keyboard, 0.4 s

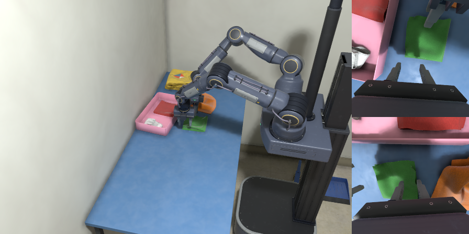R 82 1117 1517, -5 98 -20, 23 20 95, 35. L 18 1093 1384, 3 98 19, 98 0 -18, 50. Base. Camera 1159, -2 60 80, 100 3 0

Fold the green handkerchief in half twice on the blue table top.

R> d3 r14 w3 i3 q9
